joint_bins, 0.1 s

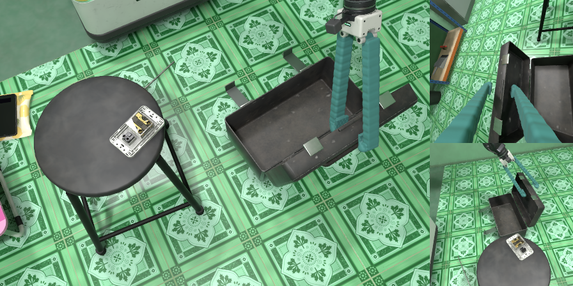R joints -20 60 101 66 -20 38, 1069 236 302, 52 -15 -84, -85 -10 -51, 78. Torso joints 189. Camera 1339 -231 1315, -36 14 -92, 44 90 -4

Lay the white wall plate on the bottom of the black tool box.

128 126 129 129 128 128 105 128
